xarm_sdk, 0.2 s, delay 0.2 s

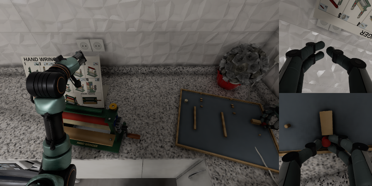R 464 -673 30, 0 0 -100, 96 -30 0, 11, tips 0 -16 146, 12 14 147, -12 12 147. L 607 266 343, 96 7 -26, -15 95 -28, 3, tips 0 10 145, 12 -10 147, -12 -10 147. Base. Head 0 49. Camera 132 -2 657, 66 0 -75, 0 -100 0
right.set_servo_cartesian([463.5, -672.8, 30.0, -179.9, -0.1, 72.8])
right.set_gripper_position(77)
right.move_thumb(0.0, -15.5, 145.9)
right.move_index(11.5, 14.2, 146.8)
right.move_middle(-11.5, 11.9, 147.5)
left.set_servo_cartesian([607.3, 266.1, 343.1, -133.0, 67.2, -126.3])
left.set_gripper_position(19)
left.move_thumb(0.0, 10.3, 145.3)
left.move_index(11.5, -9.5, 146.7)
left.move_middle(-11.5, -9.7, 146.5)
base.move(0.0, 0.0, 0.0)
head.move(0.0, 48.7)

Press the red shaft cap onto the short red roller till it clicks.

right.set_servo_cartesian([463.9, -672.7, 38.5, -179.8, -0.1, 72.8])
right.set_gripper_position(0)
right.move_thumb(0.0, 5.1, 136.0)
right.move_index(11.5, -1.0, 140.6)
right.move_middle(-11.5, -1.4, 140.4)
left.set_servo_cartesian([607.4, 266.0, 343.0, -132.9, 67.2, -126.2])
left.set_gripper_position(21)
left.move_thumb(0.0, 10.6, 145.4)
left.move_index(11.5, -9.7, 146.5)
left.move_middle(-11.5, -9.8, 146.1)
base.move(0.0, -0.1, 0.0)
head.move(-0.1, 48.7)
